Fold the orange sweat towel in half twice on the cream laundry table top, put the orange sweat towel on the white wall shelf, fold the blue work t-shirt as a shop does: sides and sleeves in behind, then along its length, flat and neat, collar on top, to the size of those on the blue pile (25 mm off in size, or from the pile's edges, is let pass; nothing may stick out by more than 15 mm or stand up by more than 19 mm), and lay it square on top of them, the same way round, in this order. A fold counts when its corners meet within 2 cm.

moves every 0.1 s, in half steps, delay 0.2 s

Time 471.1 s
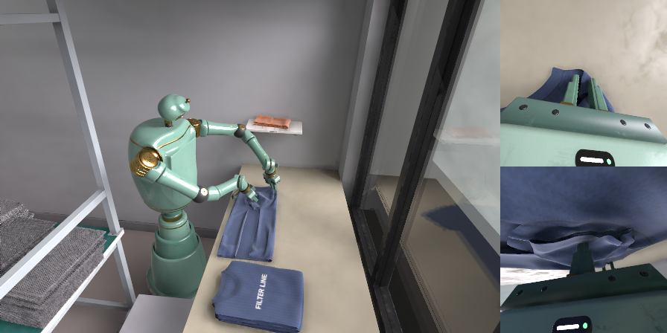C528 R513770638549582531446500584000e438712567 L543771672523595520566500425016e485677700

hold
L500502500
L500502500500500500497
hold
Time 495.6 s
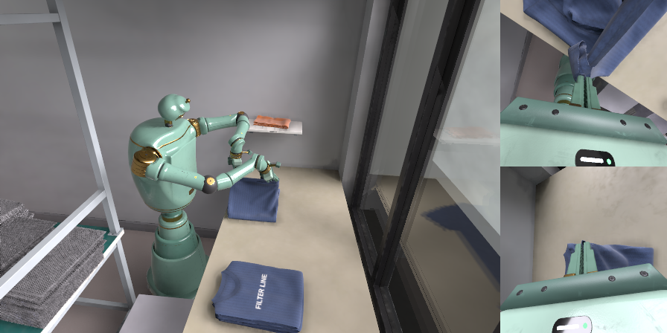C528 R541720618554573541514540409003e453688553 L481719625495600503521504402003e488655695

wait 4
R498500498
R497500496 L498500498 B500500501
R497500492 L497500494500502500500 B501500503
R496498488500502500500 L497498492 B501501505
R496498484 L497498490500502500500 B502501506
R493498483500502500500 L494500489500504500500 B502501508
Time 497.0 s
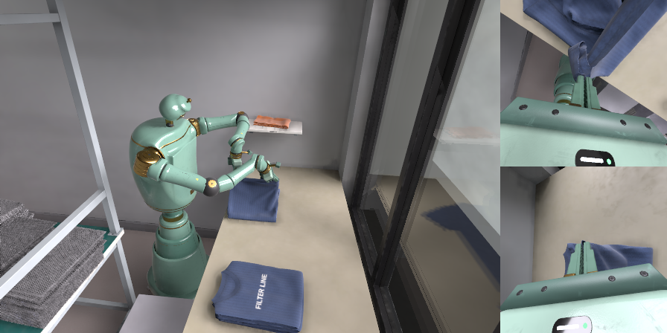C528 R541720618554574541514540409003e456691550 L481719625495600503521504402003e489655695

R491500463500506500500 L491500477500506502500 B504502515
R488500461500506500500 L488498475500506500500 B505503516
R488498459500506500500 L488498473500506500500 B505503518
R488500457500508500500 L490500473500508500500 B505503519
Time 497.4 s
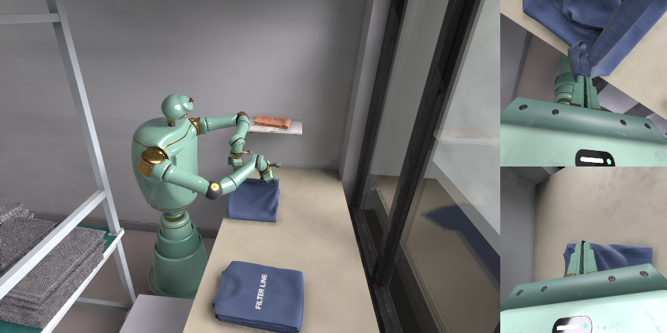C528 R541720617554574541514540409003e460693546 L481719624495600503521504402003e489655695

R485500454500508500500 L488500471500508500500 B506503520
R485498450500508500500 L487498469500508500500 B506503521
R487500449500508500500 L487498468498508500500 B506504522
R484500448500508500500 L485498466498510500500 B507504522
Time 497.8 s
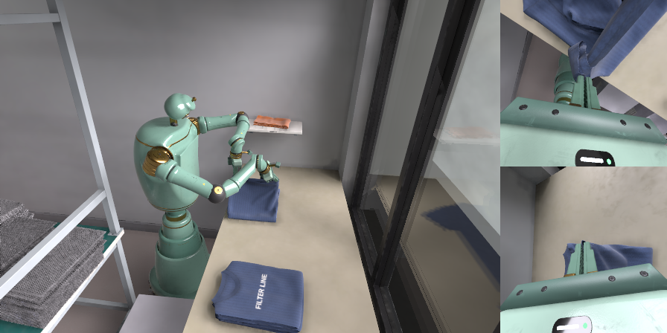C528 R541720617554573541514540409003e464696542 L481719624495600503521504402003e489655695

R484498448500510500500 L485500468500510500500 B507504523
R484498444500510500500 L487500466500510500500 B507504524
R484500444500510500500 L485500464500510500500 B507504524
R484500444500510500500 L485498464500510500500 B507504524
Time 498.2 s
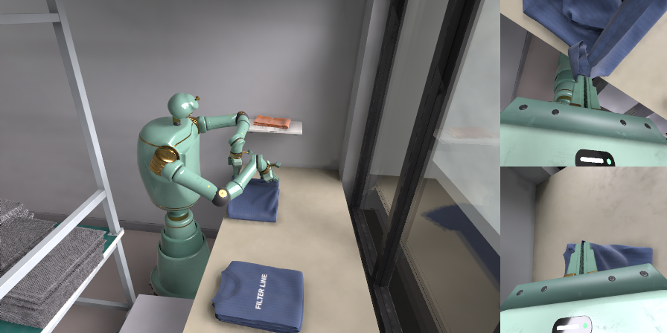C528 R541720617555573541514540409003e469698539 L481719624495600503521504402003e488655695

R484498444500510500500 L485498466500508500500 B507504524
R482498444500508500500 L485500466500508500500 B507504525
R482500444500508502500 L485500464500510500500 B507504525
R484500444500510500500 L487500464500510500500 B507504524
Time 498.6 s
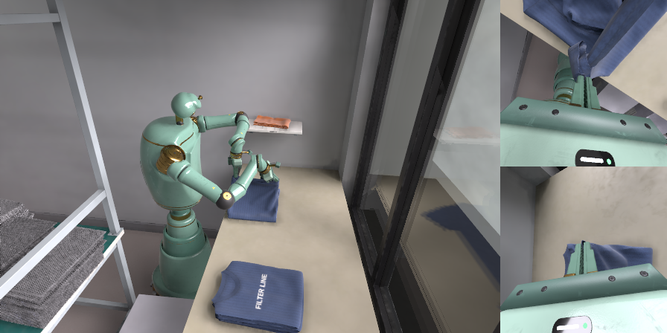C528 R541720617555573541514540409003e474699536 L481719624495600503521504402003e488655695

R484500446500510500500 L487498464498510500500 B506503524
R484500446500510500500 L485498466498510500500 B506503524
R484498446500508500500 L485498466500508500500 B507504523
R485498450500508500500 L487500468500508500500 B507504522
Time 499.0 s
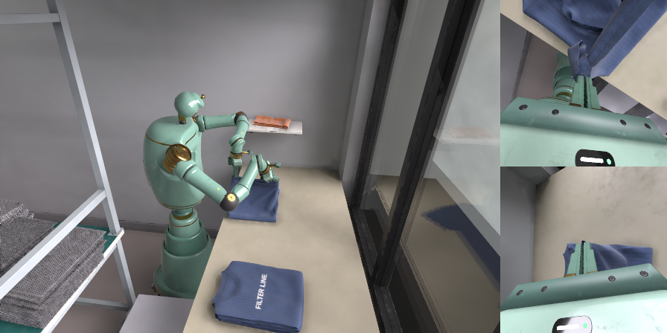C528 R541720617555573541514540409003e479699533 L481719624495600502521503402003e486655695

R487500451500508500500 L487500469500510500500 B506504521
R487500451500508500500 L487500469500508500500 B506503521
R485498454500508500500 L486498472500508500500 B506503520
R485500456500508500500 L488498471500508500500 B505503519
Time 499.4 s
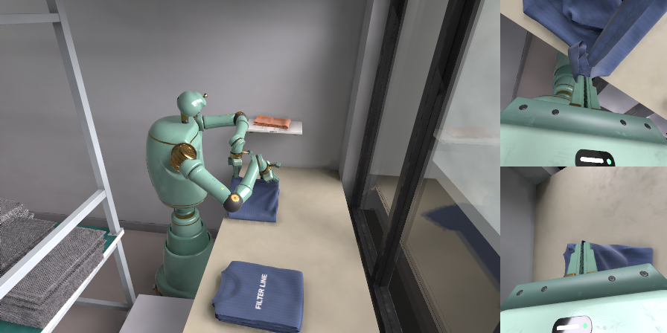C528 R541720617554573541514540410003e483699531 L481719624495600503521504402003e485655695

R488500459500508500500 L490500475500506500500 B505503518
R489498463500506500500 L491500477500506500500 B505503517
R491500467500506500500 L491498479498506500500e503512477 B504502515
R491500469500506500500 L491498479498506500500 B504502513
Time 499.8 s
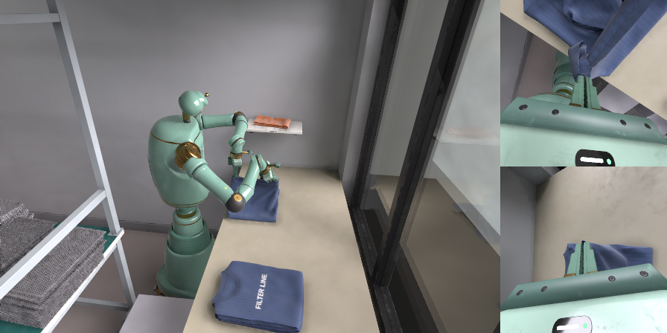C528 R541720618554573541514540410003e486697529 L481719625495600503521504402003e484655695

R490498471500504500500 L491500481500504500500 B504502512
R492498475500504500500 L494500485500504500500 B503502511
R493500481 L494498487500504500500 B502502510
R493500483500502500500 L494498489 B502501508
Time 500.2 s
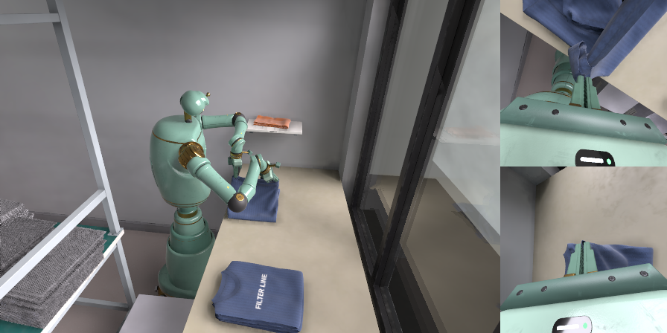C528 R541720617554573541514540410003e489696528 L481719624495600503521504402003e483657695

R496498486500502500500 L495500491500502500500 B502501506
R499498490500502500500 L497500492 B502501504
R497500494 B501500502
hold
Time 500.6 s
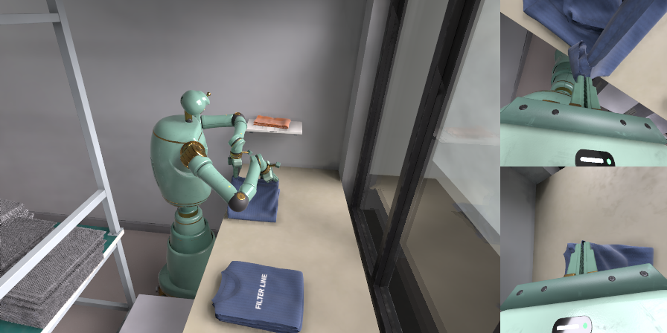C528 R541720618554573541514540410003e490695528 L481719624495600503521504402003e483657695

hold
R500498500
hold
hold
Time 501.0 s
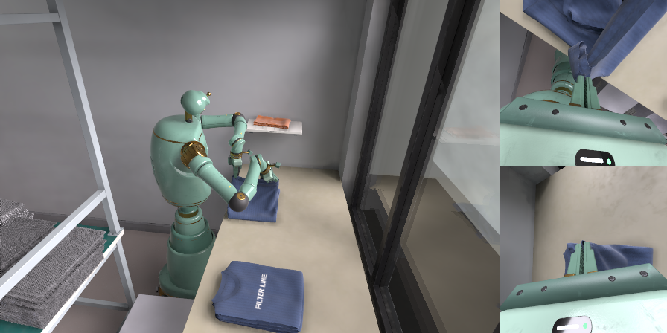C528 R541720617554573541514540410003e490695528 L481719624495600503521504402003e483657695

hold
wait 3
R501504506 L501504506500502500500
R502510512498500500500 L502510512500504498500
R503516520496502501500 L503518520499504496500
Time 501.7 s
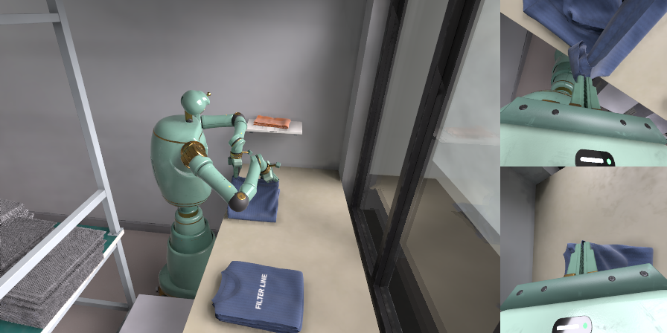C528 R541720617554573541514540410003e490696528 L481719625495600502521504402003e483657696

R504520526494504503500 L504526526499506496500
R503528532494504503500 L505530532501508496500
R505530536494502503500 L507534535501510494500
R505532536492504503500 L509534537501510494500
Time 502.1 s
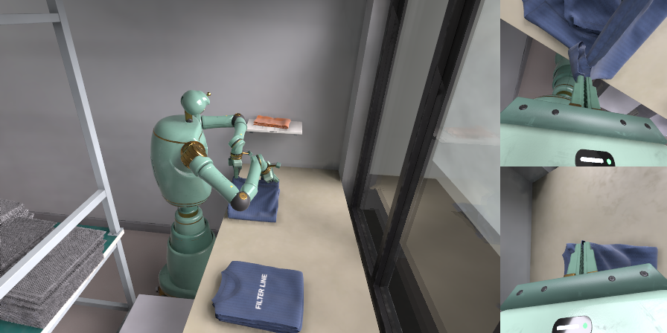C528 R542724622554576538511538408003e493699535 L482724629497600502517503402003e482661701

R505532538492504503500 L510534539501510494500
R505532538494504503500 L510534539499510494500
R505532536494504503500 L509534537499510494500
R505532534494502503500 L509534535497510496500
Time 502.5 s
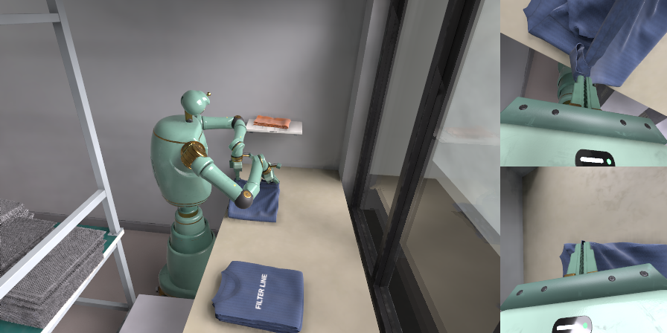C528 R544732630552579532508533406003e496703545 L484731637502600503510503400003e481667709

R505532534496502503500 L509534535496512501500
R505532536496502503500 L509534535495512505500
R505532536497502505500 L511534535495512505500
R505530536 L511532535495512505500
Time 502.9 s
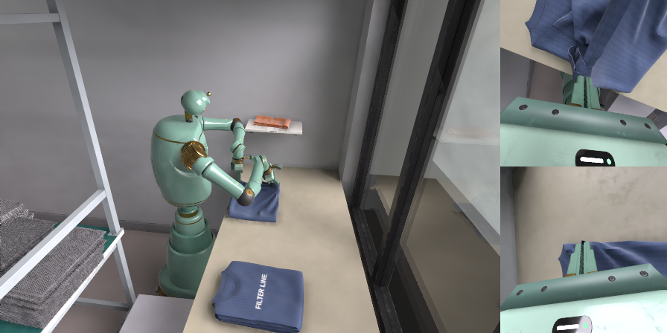C528 R545739638551581528505530405003e497706555 L486739645503600500501500400003e477675718

R505530534498502502500 L511532535493512505500
R504530530499502504500 L513528531493510505500
R504524528499502504500 L512524527495508505500
R503518520 L509518519496506503500
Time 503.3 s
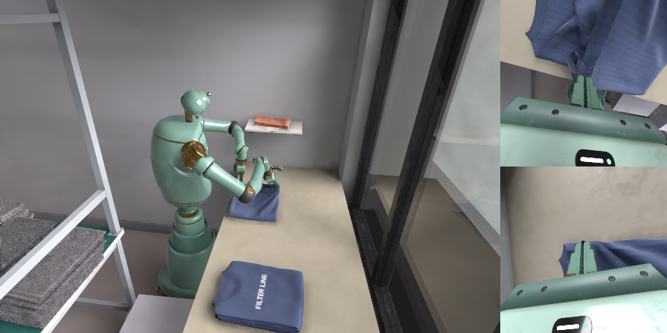C528 R546746645549583526503528404003e497708563 L489746653499600495492495400003e471682726

R502512514498500500500 L506512513498504502500
R499506506 L501506508
R498500502500500500500 L500502502500502500500
hold
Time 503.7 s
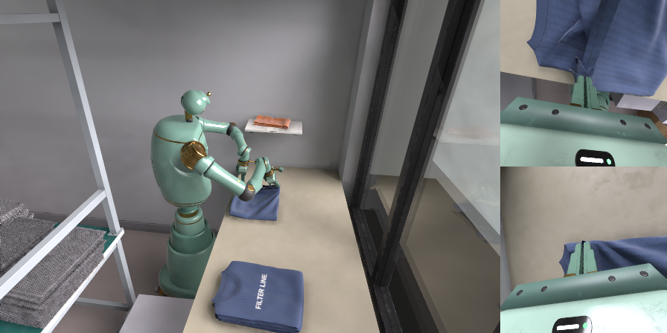C528 R547750649548584524502527404003e498708568 L491750656496600493488492401003e469685728

hold
L498498500
hold
hold
hold
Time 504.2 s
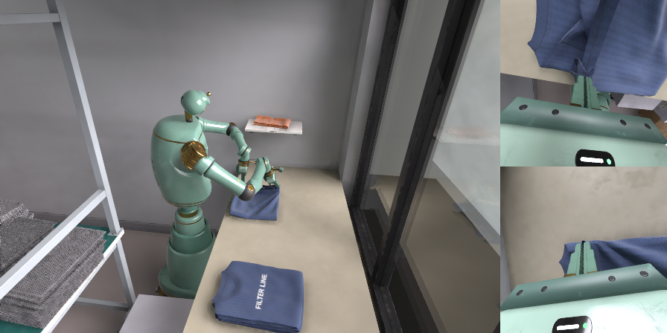C528 R547750649548584524502527404003e497708568 L491750657496600493488492401003e469685728

R500498502 L500498502501500496500
R501498506 L499498504505498491500
R501496510 L497496508508498489500
R499496510498500500500 L498496512510498484500
R500496512 L498496514511498480500
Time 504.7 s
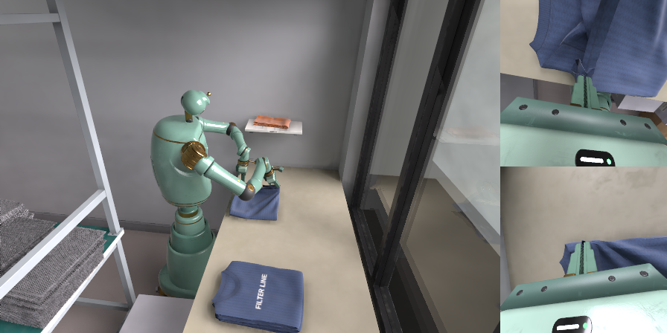C528 R547750651548584525502527404003e498708569 L491750658501600496488496401003e469684729

R500496516498502500500 L496494517515498478500
R503494518 L496494517517498477500
R502494516 L496494517515498478500e505496493
R502494516 L496494515513498480500
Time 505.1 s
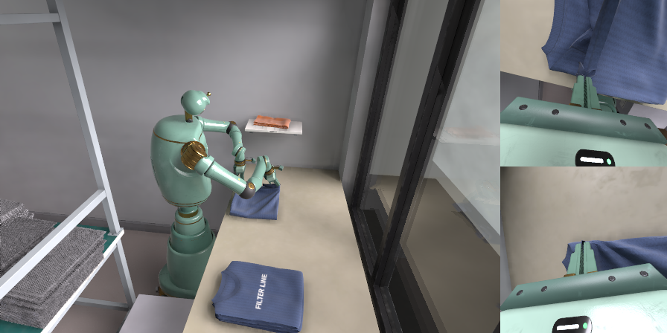C528 R547749653547585523501525403003e498707573 L490749661515599505490506401003e470681728

R502496512 L498494514512498482500
R499498510 L497496510510498486500
R499498506 L497496507507500491500
L499498504503500495500
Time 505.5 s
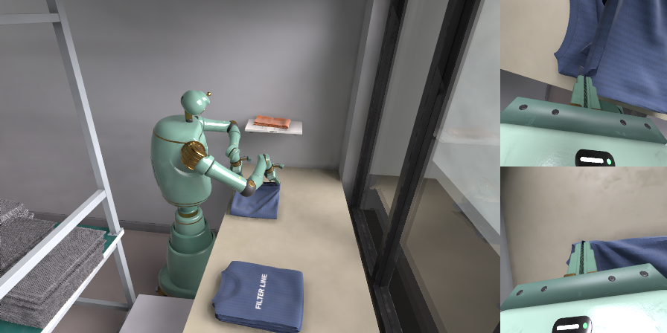C528 R548748656547585523501525403003e499707576 L490748664529595514493517402003e471680727

R500498500
R500500500498500500500
hold
hold
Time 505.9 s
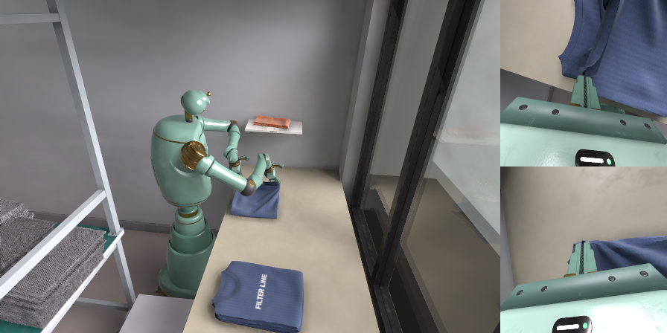C528 R548748657548585523501525403003e499706576 L490748665532593516494519402003e471680727

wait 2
R500500502 L498502500
R501504504498502500500 L497506505498498500500
R501510508 L495512509496498501500
R501512510496502501500 L494514511494498503500
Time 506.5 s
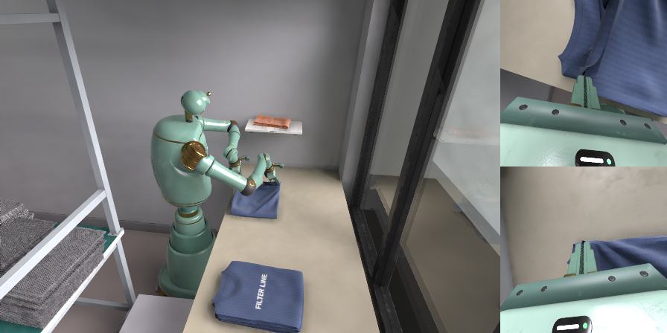C528 R548749657547585522501524403003e499706577 L490748665532593516494518402003e471681727

R502514512494502503500 L494518513494496503500
R504518512494504501500 L494520513494496501500
R502520514496504501500 L494520515492496501500
R502518514496502501500 L494520515492496503500
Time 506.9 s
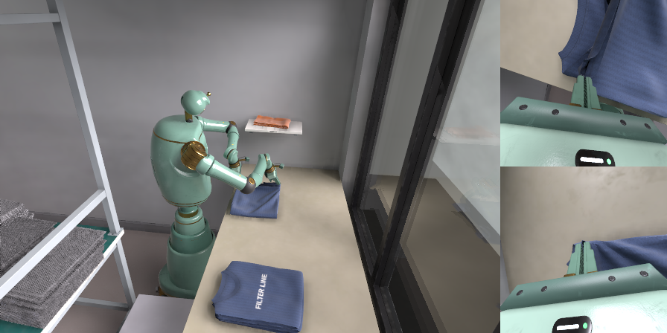C528 R549753660547587518499521402003e498706582 L489752667530594513496514401003e467684731

R502518514494502501500 L496522515492496503500
R502520514492504501500 L498520516490494503500
R502520514492504501500 L498520516491494505500
R502518516492504501500 L496520515491494505500
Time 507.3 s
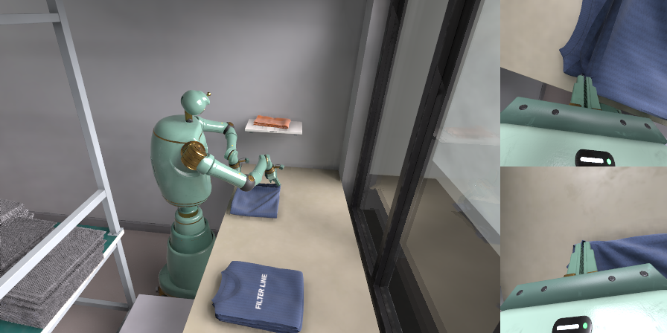C528 R550757663546588513496517401003e497706589 L488757671527596507500508400003e462687737

R502520516492504501500 L498520514491494505500
R502520514494504501500 L498520514491494505500
R502518514494504501500 L498518514491494505500
R502514512494502501500 L498516512493494505500
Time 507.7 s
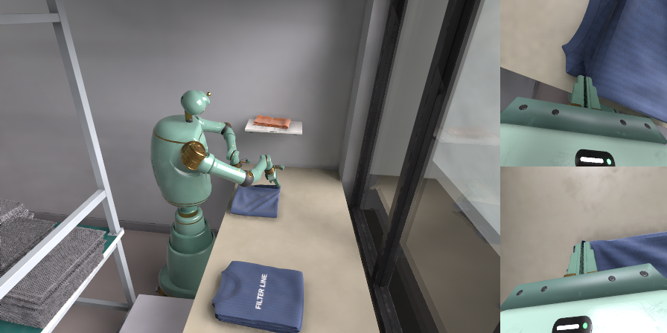C528 R550762666545589507493511401003e495704597 L488762674523597502504501400003e457689741

R499510508496502501500 L499510508494496503500
R499508504496502501500 L499506506496498503500
L498504502
L498502500498500500500
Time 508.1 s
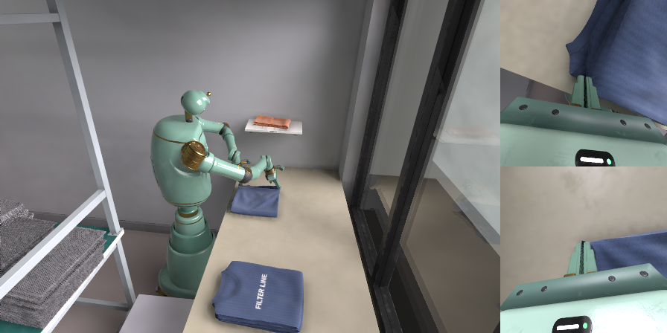C528 R550764668545589503491507401003e494703603 L488764676520598498507497400003e454690743

hold
hold
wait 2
R500500502500500500510 L499500504500500500506
R501500506500500500509 L499500506500500500510
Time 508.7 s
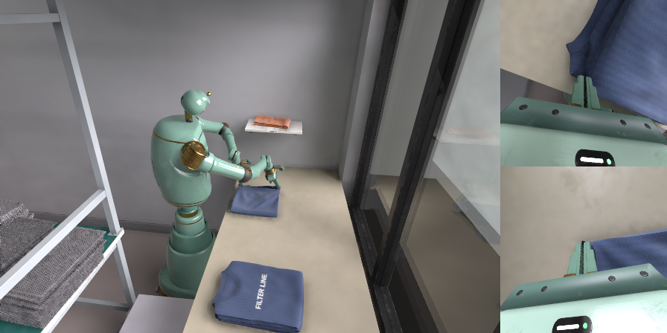C528 R550765668545590502491507401003e494703603 L488765676520598497507496400003e454690744

R501500508 L499500506
R499500508500500500506 L499500506500500500506
R501500506 L499500506
R501500506 L501500506
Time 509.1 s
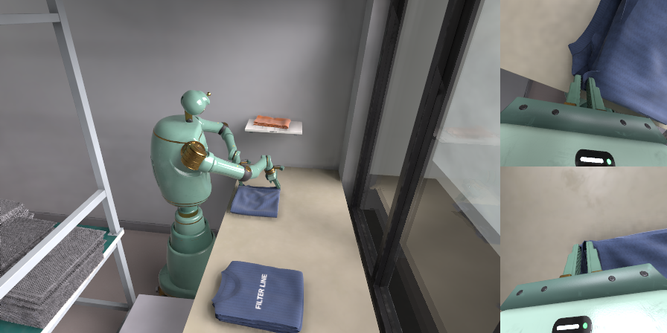C528 R551765670544590502491507401018e493702606 L488765678520598497507496400019e453690745

L501500504
hold
hold
hold
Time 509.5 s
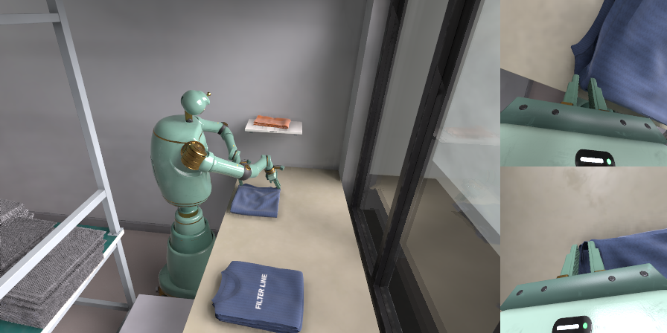C528 R551765671544590502491507401018e493701607 L488765678520598497507496400019e452689745

hold
hold
hold
L500500498
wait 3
R498494502500500500503 L498494502500496500503
R499488506500500500510 L499488504500494502509
R499480508 L499482506498492502500
R501478508500500500507 L499478508498490502516
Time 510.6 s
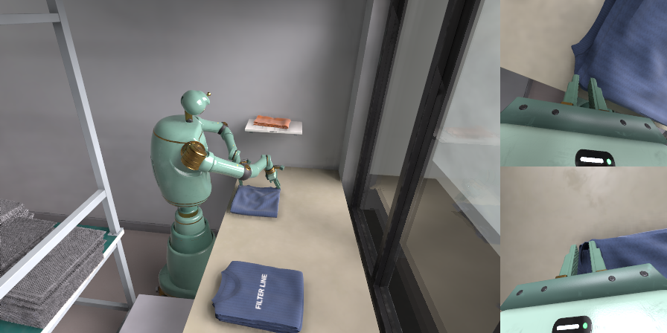C528 R551764671544590502491507401028e493701607 L488764679519598498510496401019e452689745

R501476508 L499474508496484503500
R499476506500500498504 L501474508495480505521
R498476502 L501478506493478505500
R500478500500500500505 L501480504491476505505
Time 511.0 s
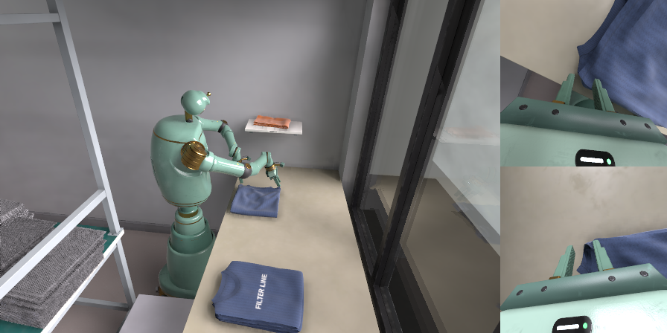C528 R551759673545589502491507401039e493699608 L488759681517598497521493402040e452686747

R498480500 L498480502489476506500
R496482501500500500504 L500482500488476504503
R494486501 L500486500490478503500
R496490501 L500490500490480503500
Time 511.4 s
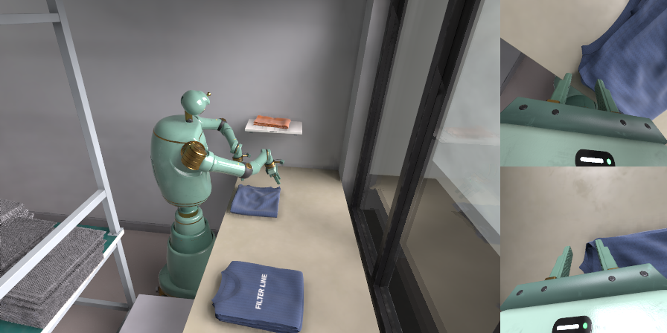C528 R551755673545589502491507401048e494699607 L488755681515599492538487409048e450684750

R496494501 L500492498492486503500
R496496501 L500496500496490503500
R498498498 L500498500
L500498500500498500503
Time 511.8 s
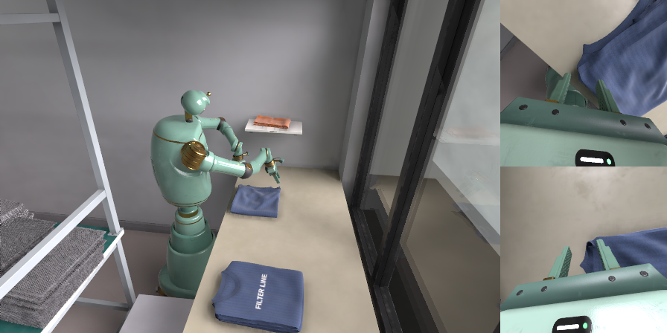C528 R550753673545589502491507401048e494699607 L488753681514598488549483415048e448683751

hold
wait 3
R500498498 L500500498 B500500501
R499498492500502500500 L499500494500502500500 B501500503
R498500486 L499500492500504500500 B502499507
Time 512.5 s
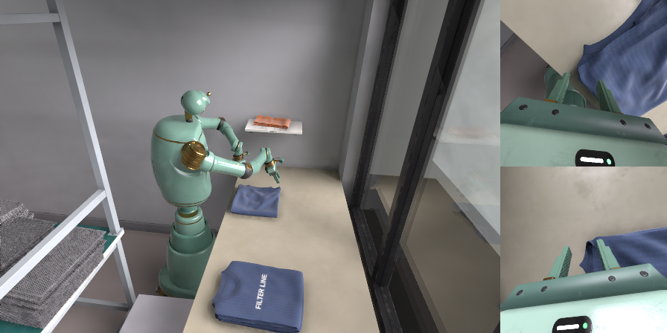C528 R550753673545589502491507401048e495699607 L488753681514598489550483415051e448683751

R499500480500504500500 L500500488500506500500 B503498511
R500498472500506500500 L502500484500506500500 B504498514
R499498468500508500500 L501498482500506500500 B505498516
R499500464500508500500 L501498482500506500500 B506498519
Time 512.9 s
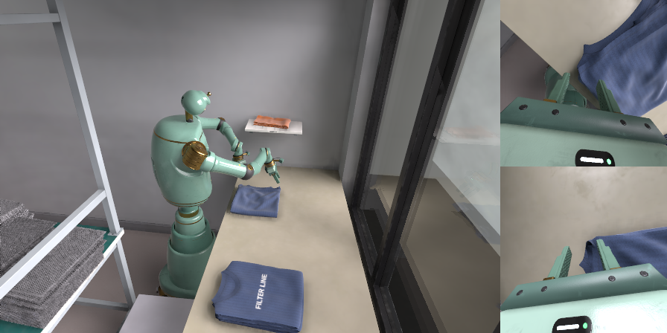C528 R550753673545589502491507401048e498701605 L488753681514598488549483415051e448683750

R500500462500508500500 L501500480500508500500 B507498521
R500500460500508500500 L501500478500508500500 B507498521
R498500458500508500500 L501500478500508500500 B507497521
R498500458500508500500 L501498478500508500500 B506497522
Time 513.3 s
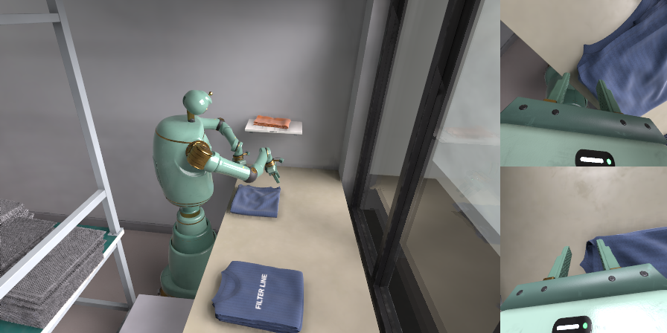C528 R550753673545589503491508401048e503704603 L488753682514598489550483415051e447684750

R498500460498508502500 L501498478500508500500 B506498521
R499500466498508500500 L501498480500508500500 B506498519
R500500472500508500500 L502500486500508500500 B505498517
R500500474500506500500 L502500486500506500500 B504498514
